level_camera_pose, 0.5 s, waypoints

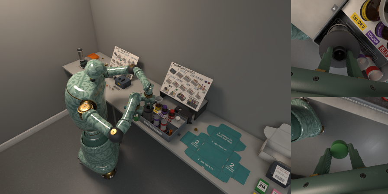R -70 1000 907, 0 100 0, 97 0 -24, 38. L 28 1036 1073, 1 100 0, 97 -1 -23, 31. Base. Camera 2008, 0 65 76, 100 0 0
R482750477500600500597500476038 L507759518501600500597499477031 B500500500

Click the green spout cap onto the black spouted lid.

R482750477500600500597500476001 L507758518500600500597499476046
